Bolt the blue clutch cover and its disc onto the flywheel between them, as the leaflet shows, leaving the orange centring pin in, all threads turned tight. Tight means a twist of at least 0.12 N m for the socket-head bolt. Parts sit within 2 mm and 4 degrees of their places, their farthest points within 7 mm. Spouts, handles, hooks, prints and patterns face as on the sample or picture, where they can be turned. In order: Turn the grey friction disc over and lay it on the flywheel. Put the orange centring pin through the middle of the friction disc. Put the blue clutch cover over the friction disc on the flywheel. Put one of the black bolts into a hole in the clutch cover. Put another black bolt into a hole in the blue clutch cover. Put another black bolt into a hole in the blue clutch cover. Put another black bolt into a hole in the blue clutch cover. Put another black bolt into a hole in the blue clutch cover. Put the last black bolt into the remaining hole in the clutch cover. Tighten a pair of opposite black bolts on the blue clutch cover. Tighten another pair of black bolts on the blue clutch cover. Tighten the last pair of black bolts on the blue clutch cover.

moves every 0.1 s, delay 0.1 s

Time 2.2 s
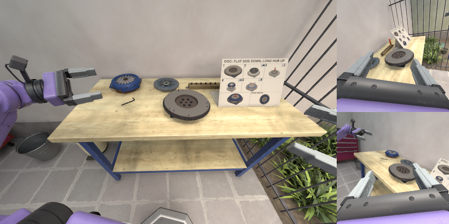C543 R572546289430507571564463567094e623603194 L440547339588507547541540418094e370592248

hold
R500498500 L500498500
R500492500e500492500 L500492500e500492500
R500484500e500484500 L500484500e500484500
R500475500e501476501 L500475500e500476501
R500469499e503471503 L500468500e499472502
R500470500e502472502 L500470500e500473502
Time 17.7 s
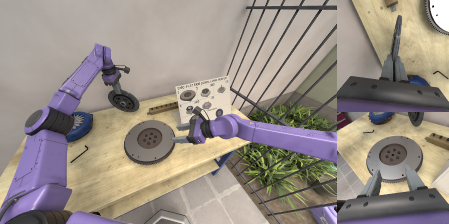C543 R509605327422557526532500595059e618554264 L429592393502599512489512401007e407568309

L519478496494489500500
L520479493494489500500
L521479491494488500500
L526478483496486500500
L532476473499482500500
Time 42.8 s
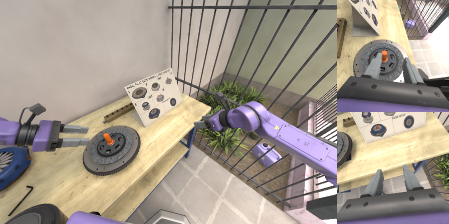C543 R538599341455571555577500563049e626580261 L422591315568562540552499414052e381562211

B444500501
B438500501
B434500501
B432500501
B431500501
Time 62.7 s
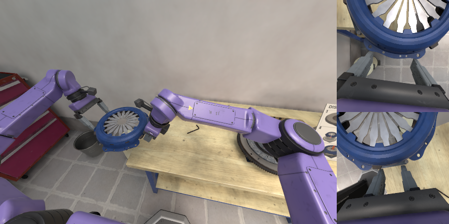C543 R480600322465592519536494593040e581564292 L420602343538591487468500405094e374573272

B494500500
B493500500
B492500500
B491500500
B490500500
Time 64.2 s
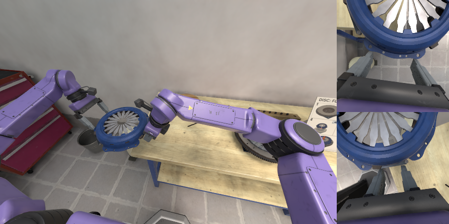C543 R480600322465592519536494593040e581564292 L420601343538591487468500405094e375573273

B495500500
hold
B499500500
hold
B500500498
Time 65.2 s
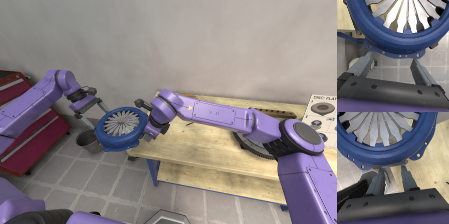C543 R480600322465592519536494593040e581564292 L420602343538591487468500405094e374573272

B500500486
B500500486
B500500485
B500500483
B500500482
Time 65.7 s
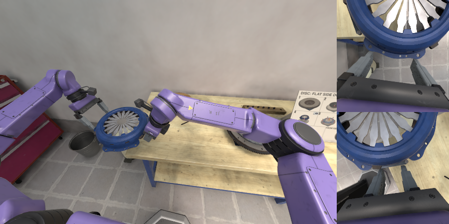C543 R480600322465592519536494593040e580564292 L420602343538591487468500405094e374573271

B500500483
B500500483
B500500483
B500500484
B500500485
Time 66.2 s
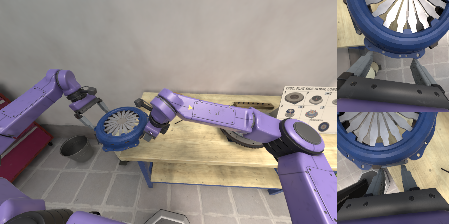C543 R480600322465592519536494593040e580564292 L420602343538591487468500405094e374573272

B500500486
B500500487
B500500489
B500500491
B500500493
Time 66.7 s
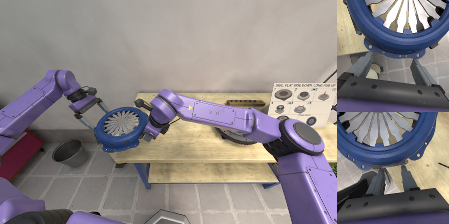C543 R480600322465592519536494593040e580564292 L420602343538591487468500405094e374573272

B500500495
hold
B500500499
B500500498
B500500495
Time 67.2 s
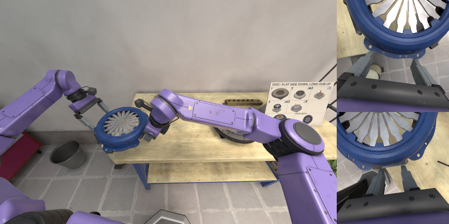C543 R480600322465592519536494593040e581564292 L420602343538591487468500405094e374573272

B500500493
B500500491
B500500489
B500500486
B500500485
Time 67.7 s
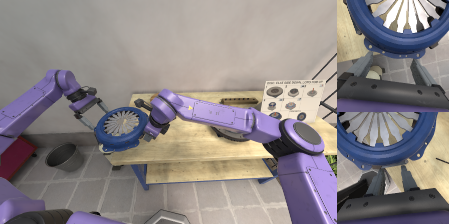C543 R480600322465592519536494593040e580564292 L420602343538591487468500405094e374573272

B500500484
B500500483
B500500483
B500500483
B500500484
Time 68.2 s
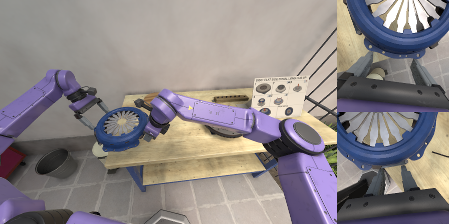C543 R480600322465592519536494593040e580564292 L420602343538591487468500405094e374573272

B500500484
B500500486
B500500488
B500500490
B500500491
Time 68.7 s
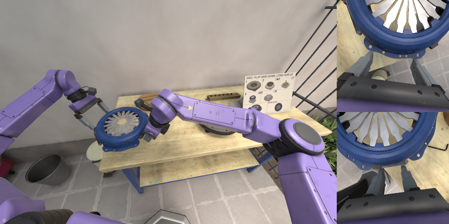C543 R480600322465592519536494593040e580564292 L420602343538591487468500405094e374573272

B500500494
B500500497
B500500498
B500500498
B500500496
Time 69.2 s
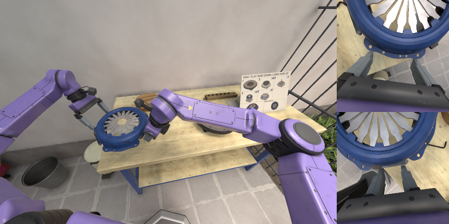C543 R480600322465592519536494593040e581564292 L420602343538591487468500405094e374573272

B500500493
B500500490
B500500488
B500500487
B500500485
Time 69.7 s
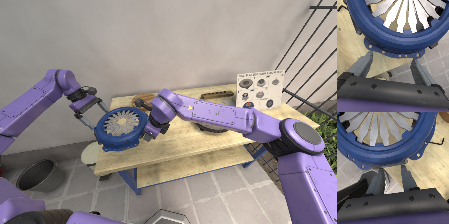C543 R480600322465592519536494593040e580564292 L420602343538591487468500405094e374573272

B500500484
B500500483
B500500483
B500500483
B500500484
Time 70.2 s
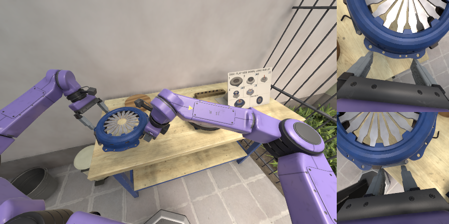C543 R480600322465592519536494593040e580564292 L420602343538591487468500405094e374573271

B500500485
B500500486
B500500488
B500500490
B500500492
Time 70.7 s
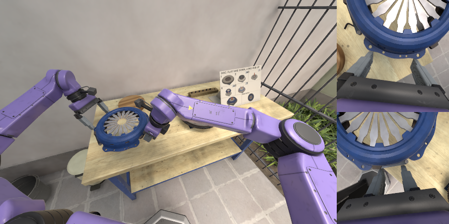C543 R480600322465592519536494593040e580564292 L420602343538591487468500405094e374573272

B500500494
B500500497
B500500498
B500500498
B500500496
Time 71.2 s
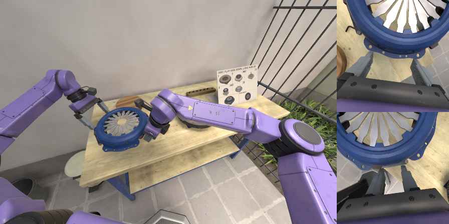C543 R480600322465592519536494593040e581564292 L420602343538591487468500405094e374573272

B500500493
B500500490
B500500488
B500500486
B500500485
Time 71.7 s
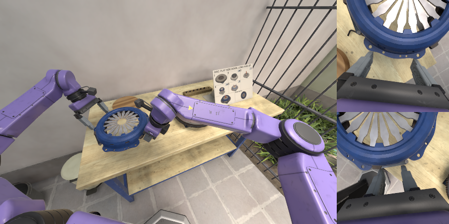C543 R480600322465592519536494593040e580564292 L420602343538591487468500405094e374573272

B500500484
B500500484
B500500483
B500500483
B500500484
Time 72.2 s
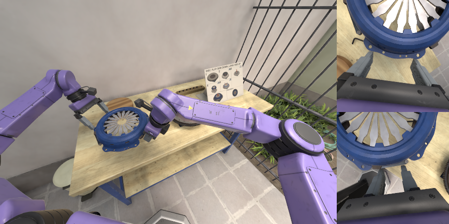C543 R480600322465592519536494593040e580564292 L420602343538591487468500405094e374573271

B500500485
B500500486
B500500488
B500500490
B500500492
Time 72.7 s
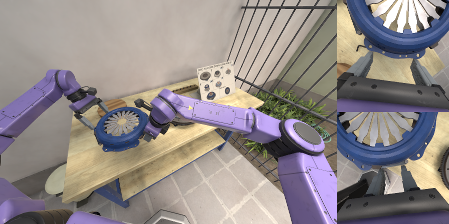C543 R480600322465592519536494593040e580564292 L420602343538591487468500405094e374573272

B500500495
B500500498
B500500499
B500500497
B500500495
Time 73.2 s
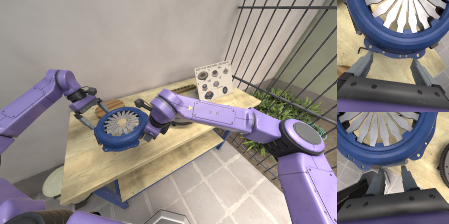C543 R480600322465592519536494593040e581564292 L420602343538591487468500405094e374573272

B500500492
B500500490
B500500488
B500500486
B500500485
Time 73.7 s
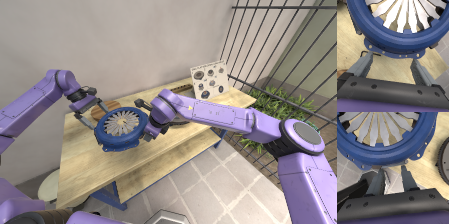C543 R480600322465592519536494593040e580564292 L420602343538591487468500405094e374573272

B500500484
B500500483
B500500483
B500500483
B500500484
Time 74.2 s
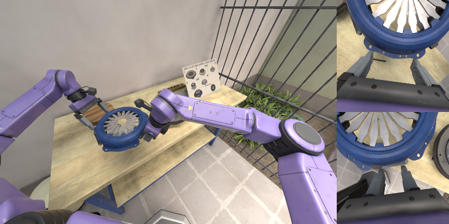C543 R480600322465592519536494593040e580564292 L420602343538591487468500405094e374573271

B500500485
B500500487
B500500488
B500500490
B500500492
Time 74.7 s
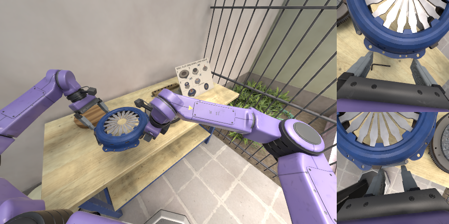C543 R480600322465592519536494593040e580564292 L420602343538591487468500405094e374573272

B500500495
B500500497
B500500498
B500500494
B500500490
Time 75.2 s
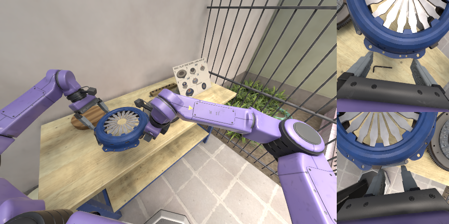C543 R480600322465592519536494593040e581564292 L420602343538591487468500405094e374573272

B500500487
B500500488
B500500492
B503500497
B513500500
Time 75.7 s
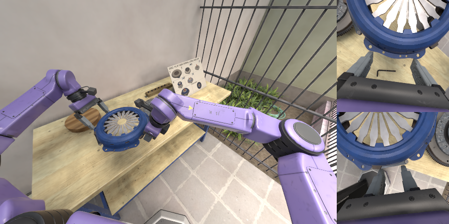C543 R480600322465592519536494593040e580564291 L420601343538591487468500405094e374573272

B528500501
R493494504 B542500501
B551500500
B552500500
B545500500
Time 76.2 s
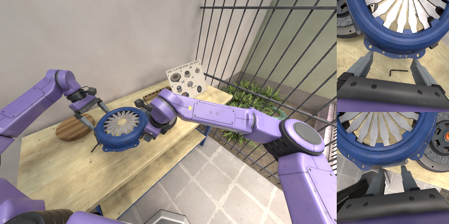C543 R480600322465592519536494593040e580563288 L420602343538591487468500405094e374573269

B533500500
B517500500
hold
hold
B501500500
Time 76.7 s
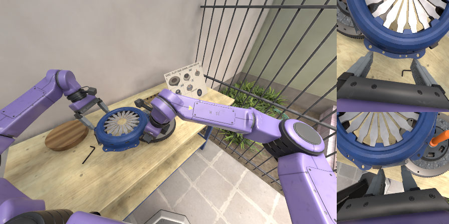C543 R480601322465592519536494593040e581564291 L420602343538591487468500405094e374573272

B503500500
B505500500
B506500500
B507500500
B507500500
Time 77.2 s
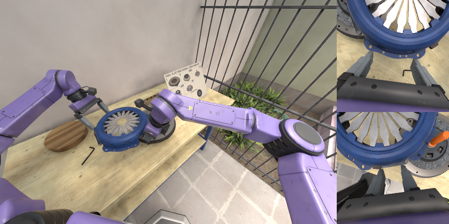C543 R480601322465592519536494593040e581564291 L420602343538591487468500405094e374573271

B507500500
B508500500
B509500500
B510500500
B510500499
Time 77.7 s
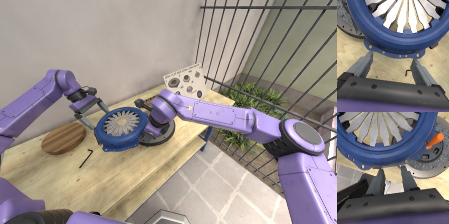C543 R480600322465592519536494593040e581564291 L420602343538591487468500405094e374573272

B510500499
B511500500
B511500500
B511500500
B511500500
